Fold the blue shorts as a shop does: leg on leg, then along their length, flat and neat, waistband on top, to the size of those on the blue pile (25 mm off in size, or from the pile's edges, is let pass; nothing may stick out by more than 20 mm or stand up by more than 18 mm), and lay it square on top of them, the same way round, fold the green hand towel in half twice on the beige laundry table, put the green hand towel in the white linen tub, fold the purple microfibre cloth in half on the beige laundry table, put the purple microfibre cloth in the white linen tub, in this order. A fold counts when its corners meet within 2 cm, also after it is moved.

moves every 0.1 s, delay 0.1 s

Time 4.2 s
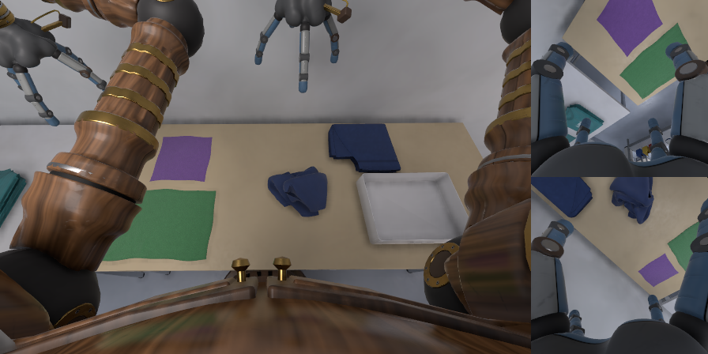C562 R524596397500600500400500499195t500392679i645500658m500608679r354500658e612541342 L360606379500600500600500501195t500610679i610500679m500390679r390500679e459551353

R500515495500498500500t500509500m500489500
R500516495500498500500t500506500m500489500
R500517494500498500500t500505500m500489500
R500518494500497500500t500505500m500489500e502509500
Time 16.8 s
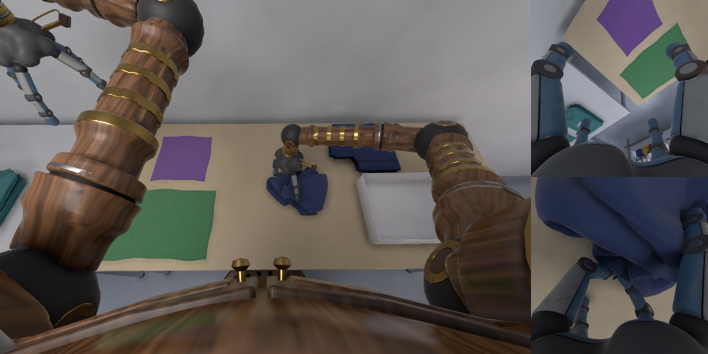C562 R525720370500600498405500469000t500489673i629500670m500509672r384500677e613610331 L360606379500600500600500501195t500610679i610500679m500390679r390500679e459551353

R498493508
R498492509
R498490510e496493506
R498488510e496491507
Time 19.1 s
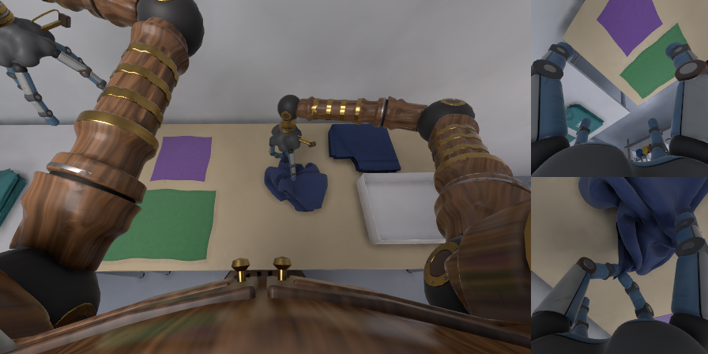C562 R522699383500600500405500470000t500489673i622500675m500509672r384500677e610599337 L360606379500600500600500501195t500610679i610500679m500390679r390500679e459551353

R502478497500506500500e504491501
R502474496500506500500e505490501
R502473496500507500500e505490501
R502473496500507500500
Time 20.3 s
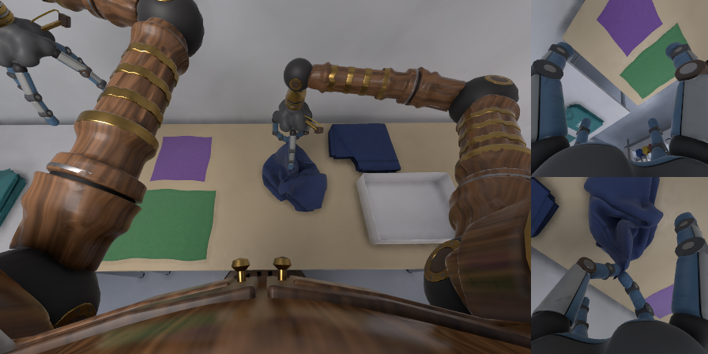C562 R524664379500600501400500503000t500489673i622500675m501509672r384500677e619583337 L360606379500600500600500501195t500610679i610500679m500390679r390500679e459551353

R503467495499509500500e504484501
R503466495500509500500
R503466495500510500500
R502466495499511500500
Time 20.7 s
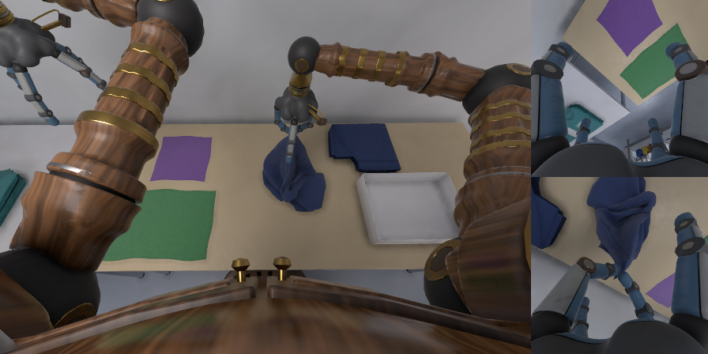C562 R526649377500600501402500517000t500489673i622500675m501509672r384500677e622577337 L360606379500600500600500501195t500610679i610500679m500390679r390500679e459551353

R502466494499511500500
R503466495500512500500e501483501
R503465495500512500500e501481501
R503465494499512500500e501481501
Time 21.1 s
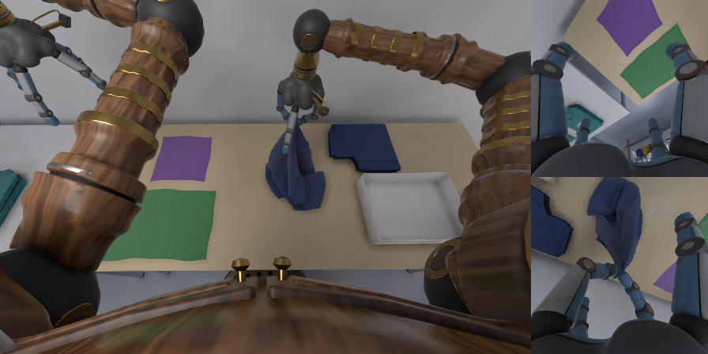C562 R527635375500600501406500535000t500489673i622500675m501509672r384500677e624570336 L360606379500600500600500501195t500610679i610500679m500390679r390500679e459551353

R503465494499512500500
R502465495500512500500
R502465495500512500500
R503465494499512499500
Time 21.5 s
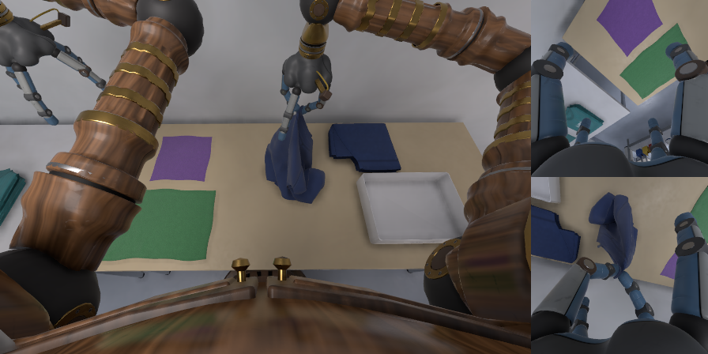C562 R528619373500600501415499552000t500489673i622500675m501509672r384500677e625561336 L360605379500600500600500501195t500610679i610500679m500390679r390500679e459550353

R503465494499512499500e499478500
R503466495500512500500
R503467495500512500500e501474497
R503467495500512500500e501462494
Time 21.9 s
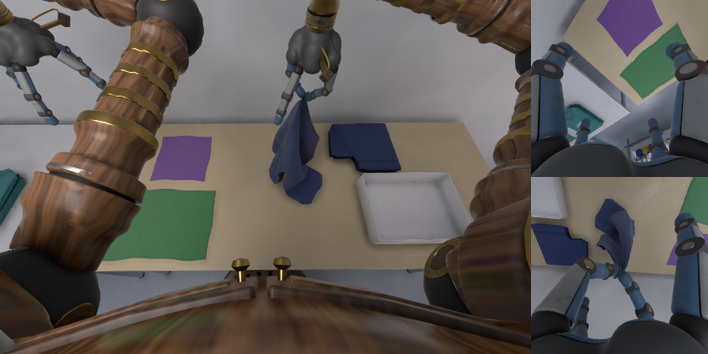C562 R529604371500600500426500567000t500489673i622500675m501509672r384500677e625552335 L360606379500600500600500501195t500610679i610500679m500390679r390500679e459551353

R503467494500512500500e500463493
R502467494499511500500e499474495
R502468495499511500500e498482497
R503469496500511500500e499483496 L500499499
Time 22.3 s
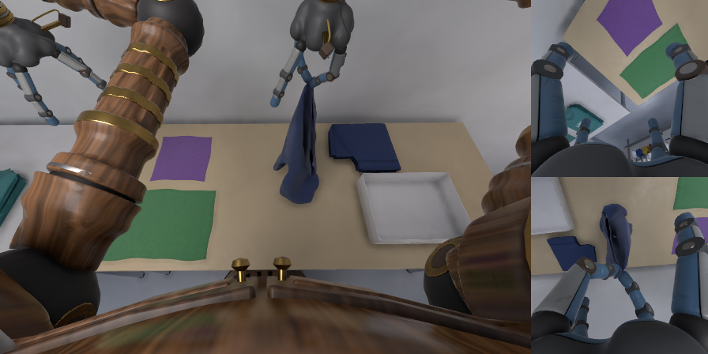C562 R531590369500600500439500579000t500489673i622500675m501509672r384500677e626537332 L360606379500600500600500501195t500610679i610500679m500390679r390500679e459551353

R503469495500511500500e499482495
R503470494500511500500e498482495
R502471495500510500500e498482495
R502471495500510500500
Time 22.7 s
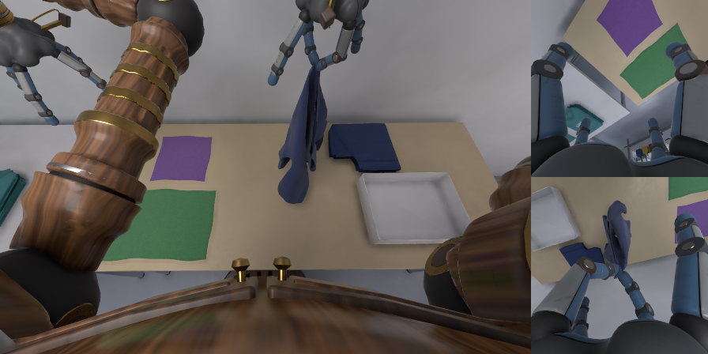C562 R532577367500600501454500589000t500489673i622500675m501509672r384500677e626528329 L360606379500600500600500501195t500610679i610500679m500390679r390500679e459551353

R502472495500510500500
R502474495499510500500
R502474496499509500500
R503475496500509500500e497484494
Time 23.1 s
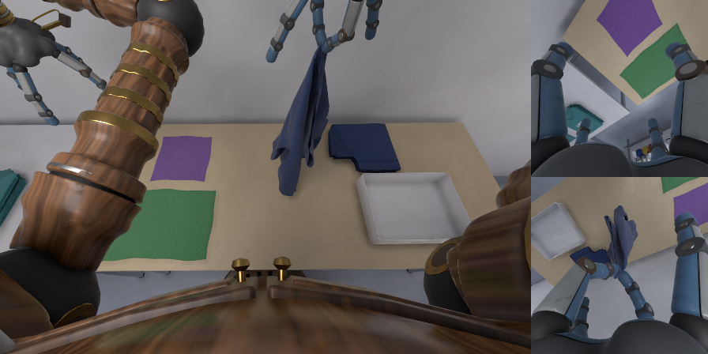C562 R533565366500600500468500595000t500489673i622500675m501509672r384500677e626521326 L360606379500600500600500501195t500610679i610500679m500390679r390500679e459551353

R503476495500508500500e498484493
R502477495500508500500
R501483496500506500500
R500491498500503500500
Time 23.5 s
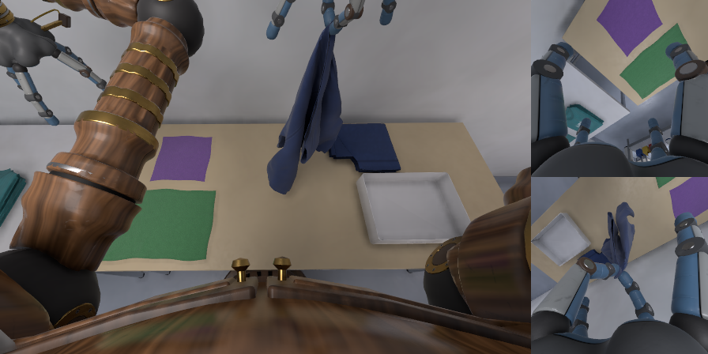C562 R534556365500600500480500598000t500489673i622500675m501509672r384500677e625513322 L360606379500600500600500501195t500610679i610500679m500390679r390500679e459551353

hold
hold
hold
hold
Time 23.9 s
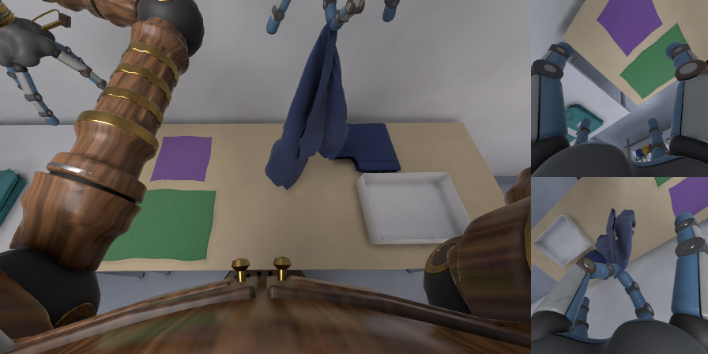C562 R534555365500600500482500598000t500489673i622500675m501509672r384500677e625512322 L360606379500600500600500501195t500610679i610500679m500390679r390500679e459551353

hold
R500498497
R500499497
hold
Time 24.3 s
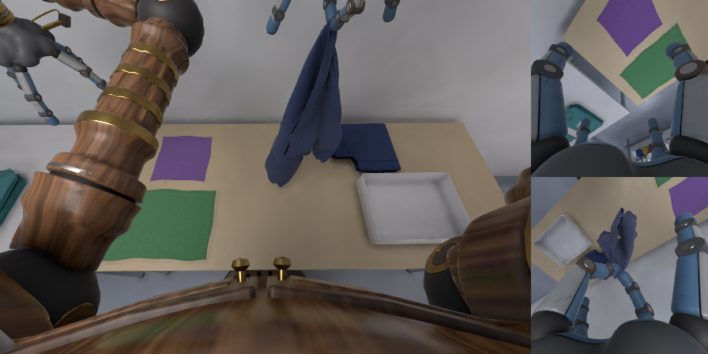C562 R534555364500600500481500598000t500489673i622500675m501509672r384500677e625512322 L360606379500600500600500501195t500610679i610500679m500390679r390500679e459551353

hold
R499498498
hold
hold
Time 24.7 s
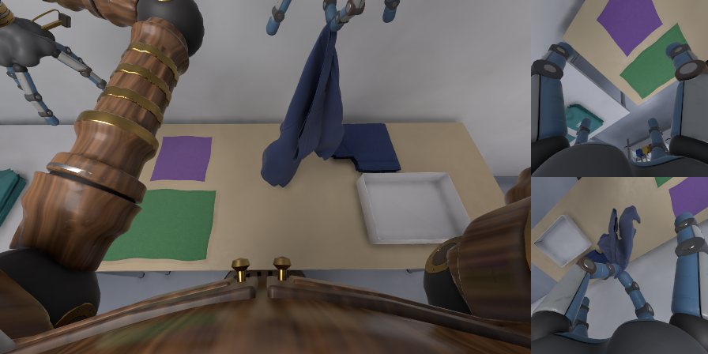C562 R534555364500600500481500598000t500489673i622500675m501509672r384500677e625512322 L360606379500600500600500501195t500610679i610500679m500390679r390500679e459551353

hold
hold
hold
hold
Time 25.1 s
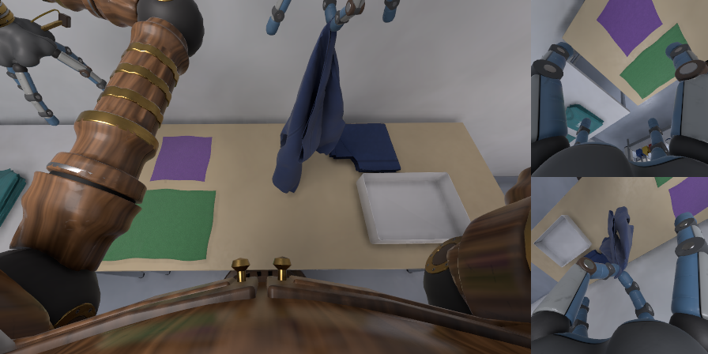C562 R534555364500600500481500598000t500489673i622500675m501509672r384500677e625512322 L360606379500600500600500501195t500610679i610500679m500390679r390500679e459551353

hold
hold
hold
hold
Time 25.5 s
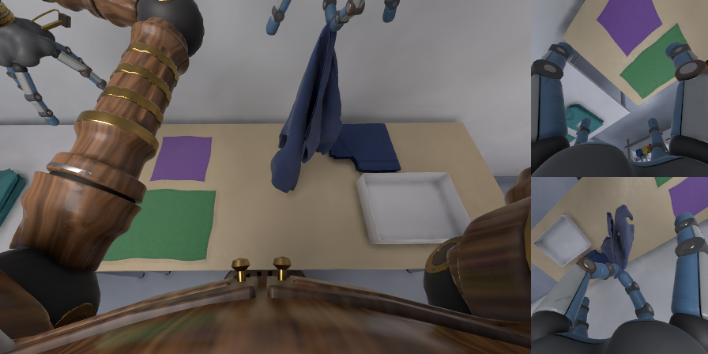C562 R534555364500600500481500598000t500489673i622500675m501509672r384500677e625512322 L360606379500600500600500501195t500610679i610500679m500390679r390500679e459551353

hold
hold
hold
hold
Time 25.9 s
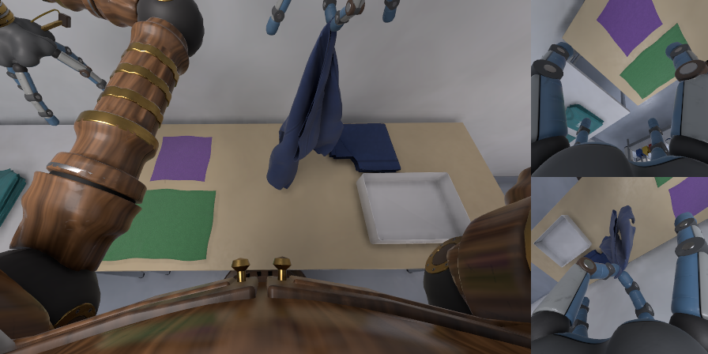C562 R534555364500600500481500598000t500489673i622500675m501509672r384500677e625512322 L360606379500600500600500501195t500610679i610500679m500390679r390500679e459551353

hold
hold
hold
hold
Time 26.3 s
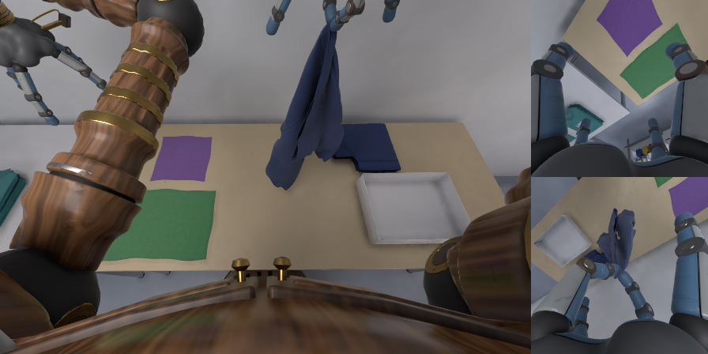C562 R534555364500600500481500598000t500489673i622500675m501509672r384500677e625512322 L360606379500600500600500501195t500610679i610500679m500390679r390500679e459551353

hold
hold
hold
hold
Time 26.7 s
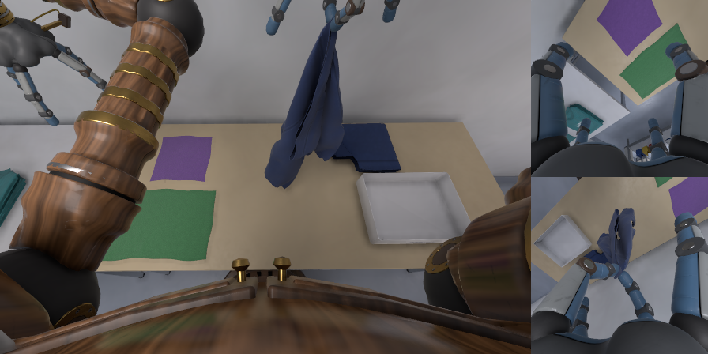C562 R534555364500600500481500598000t500489673i622500675m501509672r384500677e625512322 L360606379500600500600500501195t500610679i610500679m500390679r390500679e459551353

hold
hold
hold
hold
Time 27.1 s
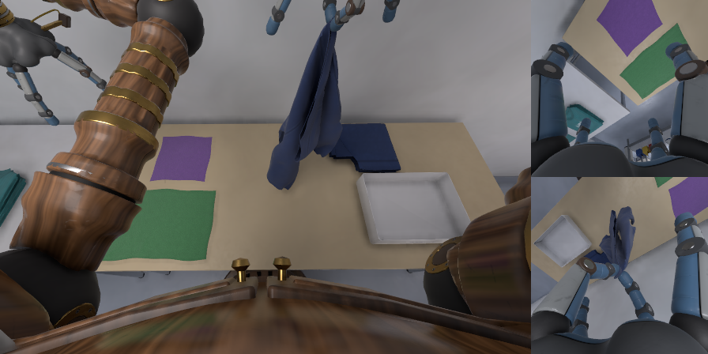C562 R534555364500600500481500598000t500489673i622500675m501509672r384500677e625512322 L360606379500600500600500501195t500610679i610500679m500390679r390500679e459551353

hold
hold
hold
hold
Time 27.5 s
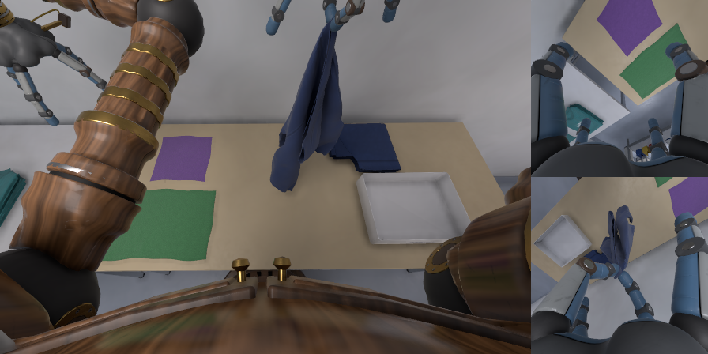C562 R534555364500600500481500598000t500489673i622500675m501509672r384500677e625512322 L360606379500600500600500501195t500610679i610500679m500390679r390500679e459551353

hold
hold
hold
hold
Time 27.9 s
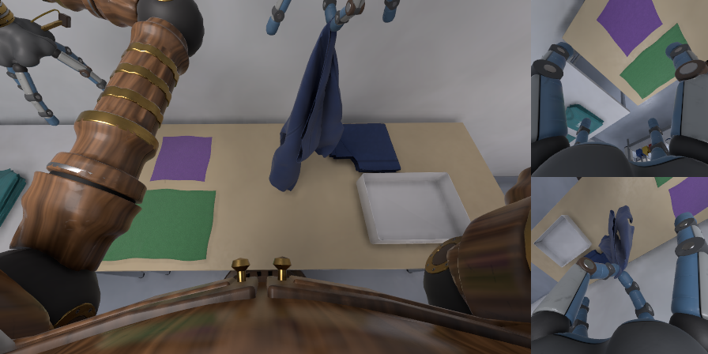C562 R534555364500600500481500598000t500489673i622500675m501509672r384500677e625512322 L360606379500600500600500501195t500610679i610500679m500390679r390500679e459551353

hold
hold
hold
hold
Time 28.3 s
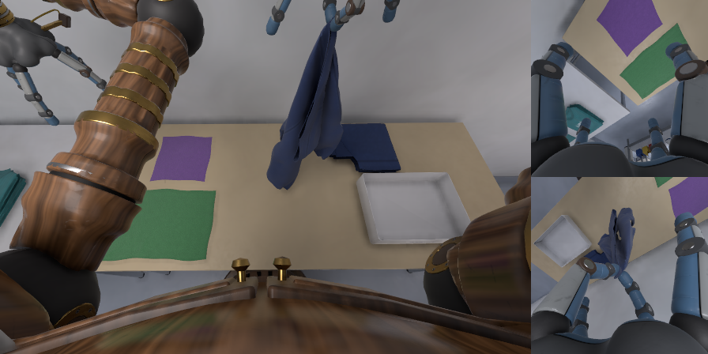C562 R534555364500600500481500598000t500489673i622500675m501509672r384500677e625512322 L360606379500600500600500501195t500610679i610500679m500390679r390500679e459551353

hold
hold
hold
hold
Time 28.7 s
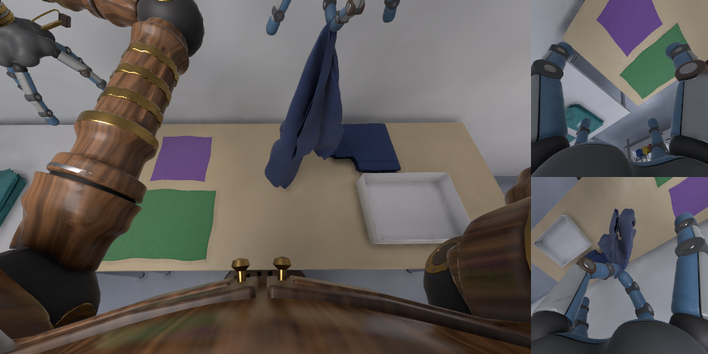C562 R534555364500600500481500598000t500489673i622500675m501509672r384500677e625512322 L360606379500600500600500501195t500610679i610500679m500390679r390500679e459551353

hold
hold
hold
hold
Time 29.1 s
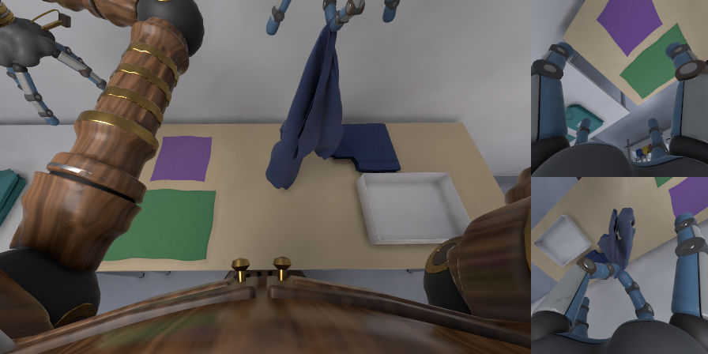C562 R534555364500600500481500598000t500489673i622500675m501509672r384500677e625512322 L360606379500600500600500501195t500610679i610500679m500390679r390500679e459551353

hold
hold
hold
hold
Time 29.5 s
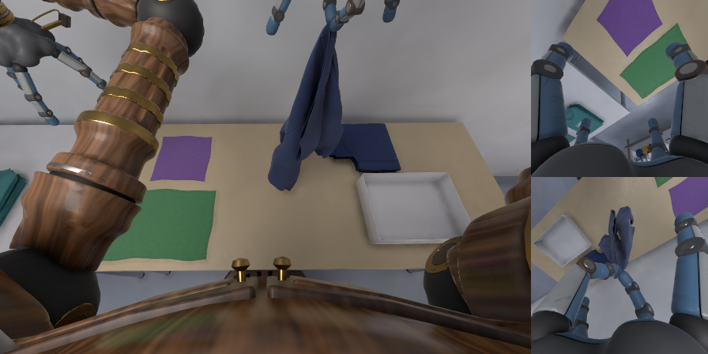C562 R534555364500600500481500598000t500489673i622500675m501509672r384500677e625512322 L360606379500600500600500501195t500610679i610500679m500390679r390500679e459551353

hold
hold
hold
hold
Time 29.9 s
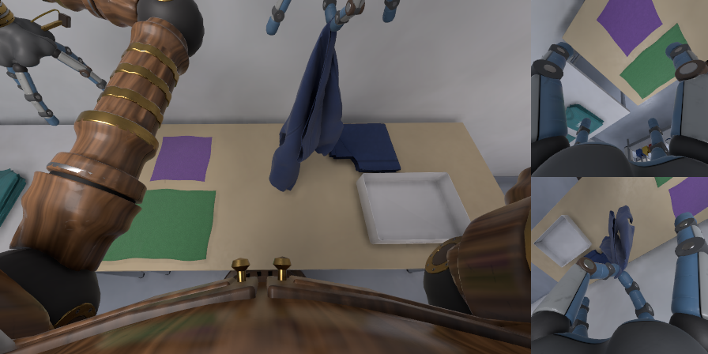C562 R534555364500600500481500598000t500489673i622500675m501509672r384500677e625512322 L360606379500600500600500501195t500610679i610500679m500390679r390500679e459551353

hold
hold
hold
hold
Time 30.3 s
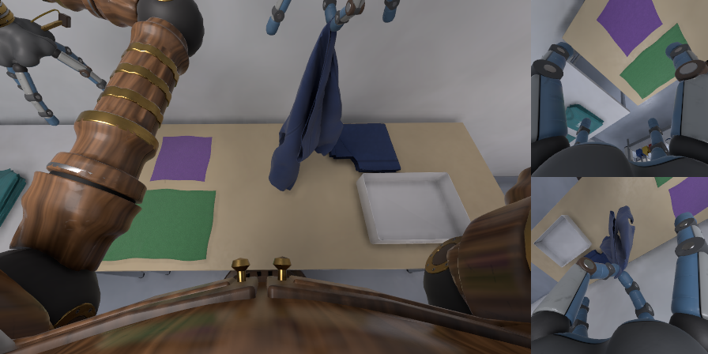C562 R534555364500600500481500598000t500489673i622500675m501509672r384500677e625512322 L360606379500600500600500501195t500610679i610500679m500390679r390500679e459551353

hold
hold
hold
hold
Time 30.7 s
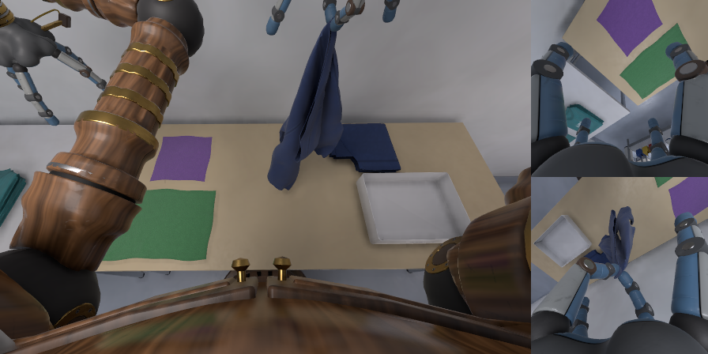C562 R534555364500600500481500598000t500489673i622500675m501509672r384500677e625512322 L360606379500600500600500501195t500610679i610500679m500390679r390500679e459551353

hold
hold
hold
hold
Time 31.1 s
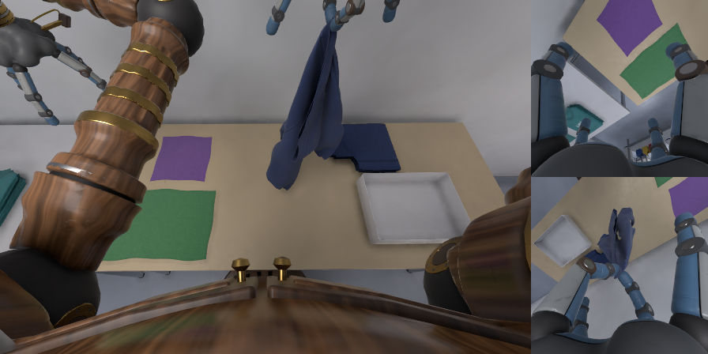C562 R534555364500600500481500598000t500489673i622500675m501509672r384500677e625512322 L360606379500600500600500501195t500610679i610500679m500390679r390500679e459551353

hold
hold
hold
hold
Li502500499r498500499
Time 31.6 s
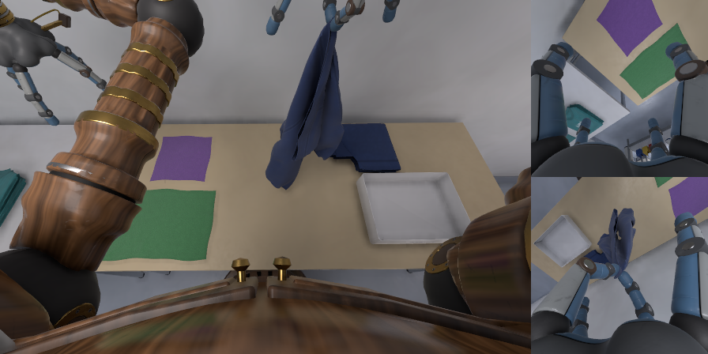C562 R534555364500600500481500598000t500489673i622500675m501509672r384500677e625512322 L360606379500600500600500501195t500610679i610500679m500390679r390500679e459551353

Li512500495r488500495
Li521500490r479500490
Li525500486r475500486
Li518500489r482500489
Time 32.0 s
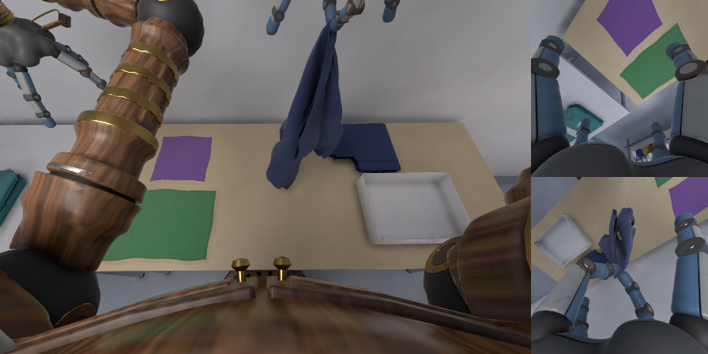C562 R534555364500600500481500598000t500489673i622500675m501509672r384500677e625512322 L360606379500600500600500501195t500610679i626500672m500390679r374500672e459551353

Li514500490r486500490
Li510500492r490500492
hold
hold
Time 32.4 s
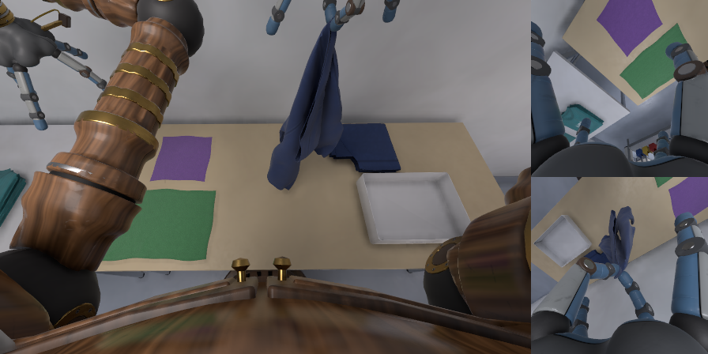C562 R534555364500600500481500598000t500489673i622500675m501509672r384500677e625512322 L360606379500600500600500501195t500610679i644500659m500390679r356500659e459551353

hold
R500499499500501500500 L507501496502502499500t500498500m500502500
L514503494504504497500t500492500m500508500
R500498498500502500500 L517504494505505496500t500488500m500512500
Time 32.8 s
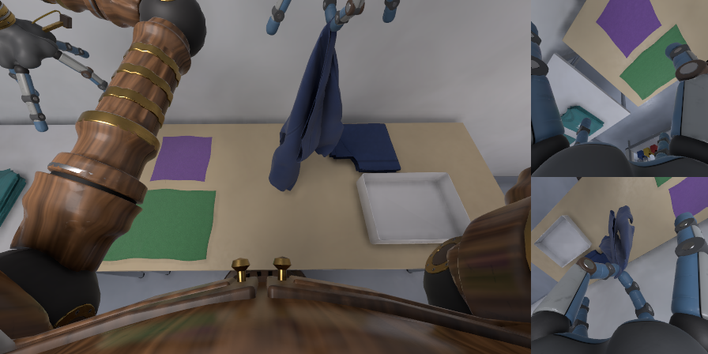C562 R534555364500600500482500598000t500489673i622500675m501509672r384500677e625512322 L362606378501600502600499499195t500608679i645500658m500392679r354500658e461551353

R500498497500503500500 L518504493505505496500t500489500m500511500
R500498498500504500500 L518504493506505496500t500493500m500511500
R500498499501505500500 L518504493506505496500t500495500m500511500e510495497
R499499499501507500500 L519505493505505496500t500495500m500511500e509494497
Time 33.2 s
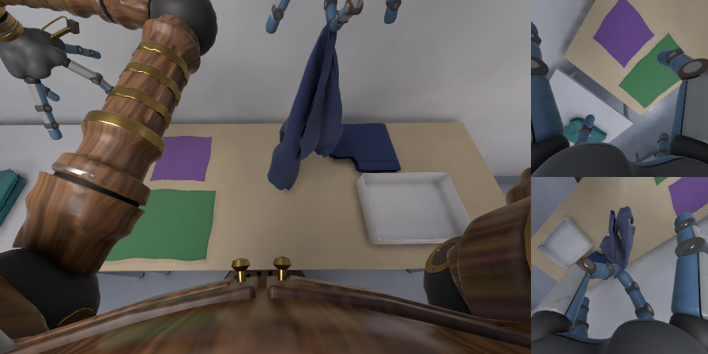C562 R534555364500600500487500599000t500489673i622500675m501509672r384500677e625511321 L370608376508599510599493491168t500595679i645500658m500407679r354500658e466549352

R499499498500507500500 L520505492505506495500t500494500m500511500e511491496
R500498498500507500500 L520505492506506495500t500493500m500511500e510483495
R500498498500508500500 L520505492506506495500t500492500m500511500e509477494
R500498498500508500500 L522505492506506495500t500492500m500511500e508481494
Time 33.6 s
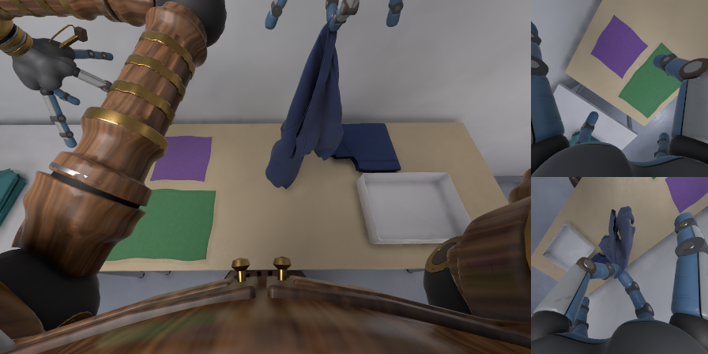C562 R534555364500600500498500600000t500489673i622500675m501509672r384500677e625510320 L379611373516597518597488481146t500586679i645500658m500421679r354500658e471544349

R499499498500508500500 L522506492506506495500t500492500m500512500e509489495
R499499499500509500500 L522506492506507495500t500492500m500512500
R499498499500509500500 L522506492506507495500t500492500m500512500
R499498498500509500500e499505504 L523506492507506495500t500492500m500512500
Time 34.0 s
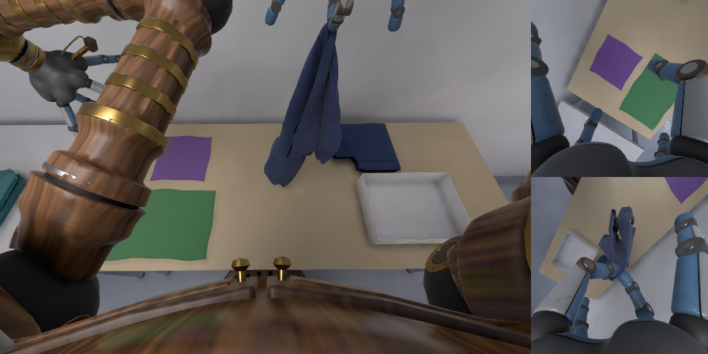C562 R534555365500600500512500599000t500489673i622500675m501509672r384500677e625507319 L390614371525594525594483470121t500576679i645500658m500435679r354500658e475537347

R499498498500509500500e500513509 L523506492507506494500t500490500m500512500
R500499498500509500500 L523506491506507494500t500489500m500513500
R499499499500509500500 L523506491507507495500t500488500m500507500e500485496
R499499498501508500500 L523507491507507495500t500488500m500506500e497475494
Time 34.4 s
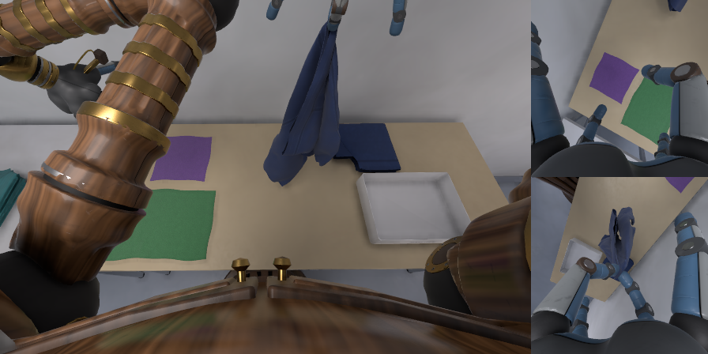C562 R534555364500600500526500597000t500489673i622500675m501509672r384500677e625509320 L401617367535588532589480459093t500563679i645500658m500450679r354500658e477535345

R499498497501507500500 L524506491507507494500t500487500m500504500e497483496
R499498498500507500500 L524506491507507494500m500501500e499494498
R499498499500507500500 L524507492507507494500t500492497i498500502m500513496r502500502e500499500
R499499499500506500500 L524507493507508495500t500497500i501500500m500501500r499500500e500501500
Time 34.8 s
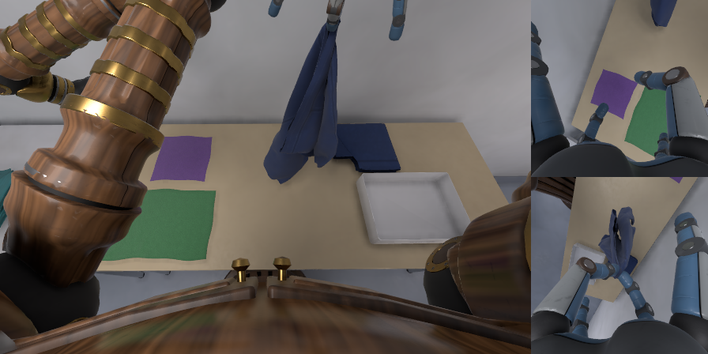C562 R534555365500600500537500593000t500489673i622500675m501509672r384500677e625507319 L412619364546581537582478447074t500548679i645500658m500454679r354500658e477527344

R499499499500506500500 L524507492507508495500t500495499i500500501m500506498r501500500e499500500
R499498498500505501500e499506505 L524507491507507494500t500488497i496500504m500513495r504500503e499503501
R499498498500503501500e500511509 L524506491507507494500t500500501i500500499m500496501r498500498e498503502
R499499498500502500500e499512510 L523507492507507494500t500504502i502500498r495500496e493494501
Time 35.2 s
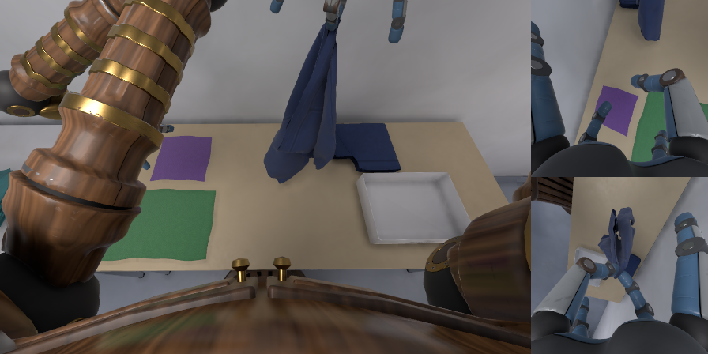C562 R534555364500600500544500590000t500489673i622500675m501509672r384500677e625507318 L424622361556573540574478436053t500539676i643500660m500466675r361500663e477527343

Re498511509 L523507492507507494500t500506502r492500493e488487500
R499499499500501500500 L523507491507507494500r496500497e491494501
R499498498 L523506491506507495500e497504502
R499498498 L523507492506507495500e500509503
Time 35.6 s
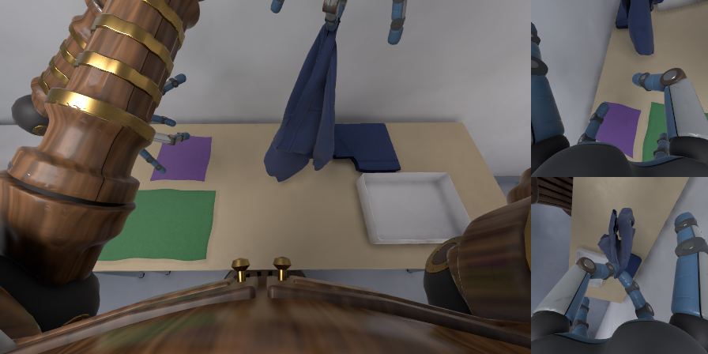C562 R534555365500600500546500589000t500489673i622500675m501509672r384500677e625511321 L435625358566563541564480426070t500545679i646500657m500456679r354500658e474524344

L524507493507507495500e500511503
L523507492507507495500e499510504
L522506492506507495500e493502503
L521506493506507494500e487497503
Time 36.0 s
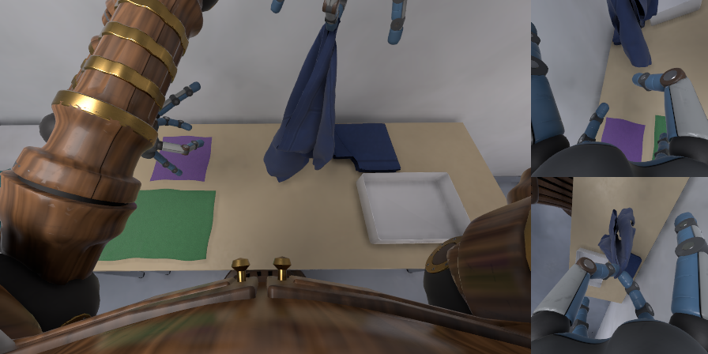C562 R534555365500600500546500589000t500489673i622500675m501509672r384500677e625511321 L446629355575554539555484418070t500545679i646500657m500456679r354500657e474528345

L521506493507507495500e491502503
L521506493506507495500e499508503
L521506492506506495500
L520506493506506496500
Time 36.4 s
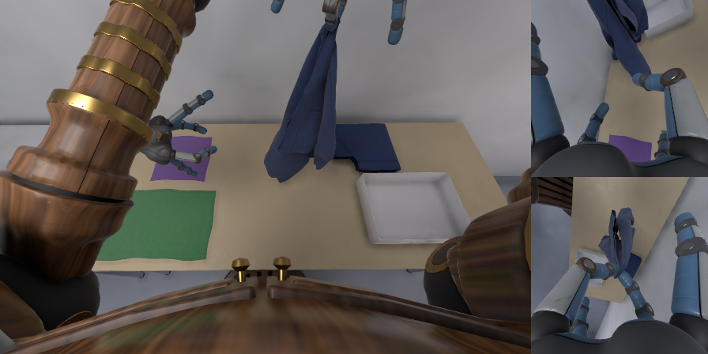C562 R534555365500600500546500589000t500489673i622500675m501509672r384500677e625511321 L456631352583544536545488411070t500545679i646500657m500456679r354500657e471528346

L520505494506506496500e495504502
L519505494505506495500e487498503
L517505493505506496500e492502503
L516505493505505496500e500508503
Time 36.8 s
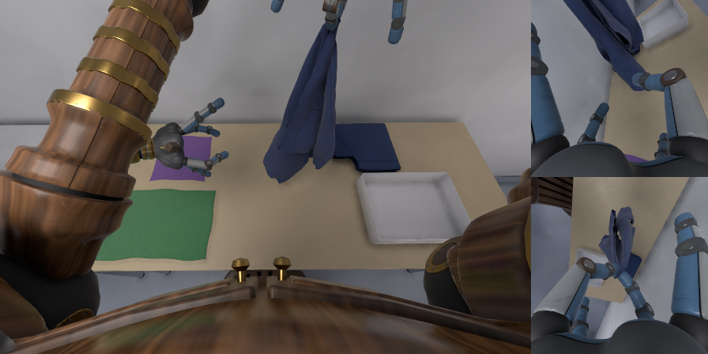C562 R534555365500600500546500589000t500489673i622500675m501509672r384500677e625511321 L465633350588535532536493407070t500545679i646500657m500456679r354500657e469531347

L517505494505505496500e504512502
L517505495505505496500e505510502
L515504495505505497500e503509501
L508502496
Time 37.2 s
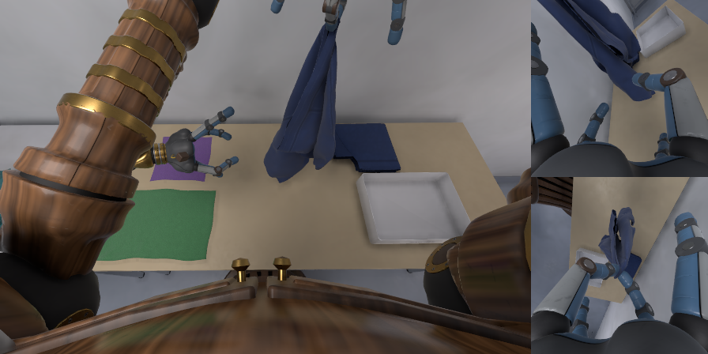C562 R534555365500600500546500589000t500489673i622500675m501509672r384500677e625511321 L473636347592527527529499404070t500545679i646500657m500456679r354500657e470535348

hold
L499499498
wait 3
L498499498
R498498499
hold
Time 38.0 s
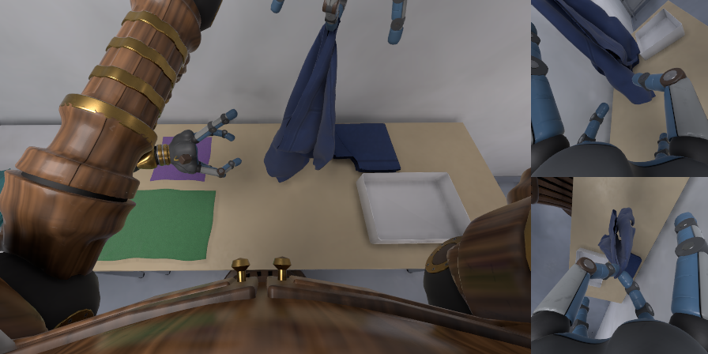C562 R534555365500600500546500589000t500489673i622500675m501509672r384500677e625511321 L475636347593526526527500404070t500545679i646500657m500456679r354500657e471536348

hold
hold
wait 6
L503500499500501500500t500495500m500505500
L508500500500502500500
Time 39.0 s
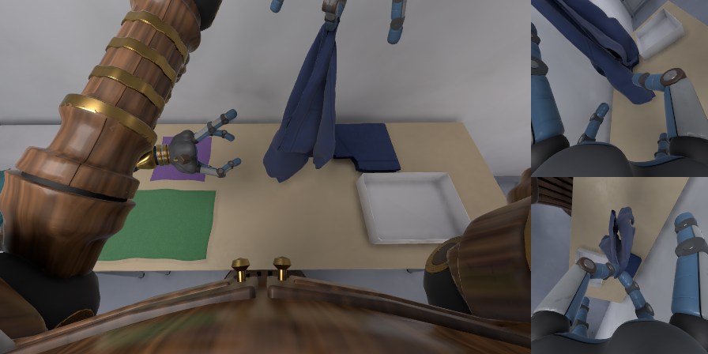C562 R534555365500600500546500589000t500489673i622500675m501509672r384500677e625511321 L475636347593526526527500404069t500545679i646500657m500456679r354500657e470536348

L513499501500503501500t500495500m500505500
L517499502500503502500t500499500m500501500
L520499502500504502500t500492497i497500503m500511496r503500503e515489492
L522500502500505502500t500498500i500500501m500502500r500500501
